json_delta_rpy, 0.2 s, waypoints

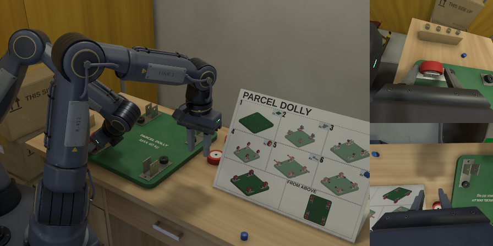R 423 -339 885, 0 0 -100, -8 100 0, 36. L 379 16 806, 13 71 -69, 99 -1 17, 66. Base. Camera -411 -912 1550, 70 52 -50, 59 -81 -2

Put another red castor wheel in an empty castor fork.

{"left": {"position": {"x": -0.1, "y": -0.5, "z": 6.4}}}
